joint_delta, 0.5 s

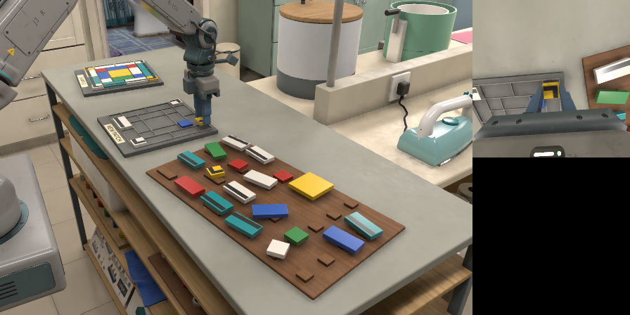R joints -33 50 -11 81 10 51 18, 600 271 44, 0 0 -100, 3 -100 0, 31. Torso joints 533. Base. Camera 158 -732 561, 41 76 -51, 88 -48 0

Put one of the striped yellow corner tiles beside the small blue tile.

R501508502503501489499490 B500500500
